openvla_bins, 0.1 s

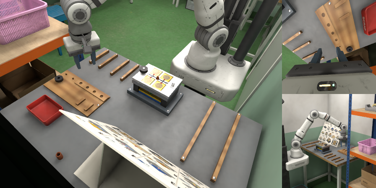R -214 -120 678, -13 55 82, -86 35 -37, 48. Camera 545, 6 -67 -74

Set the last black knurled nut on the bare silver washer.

110 128 129 132 112 113 112
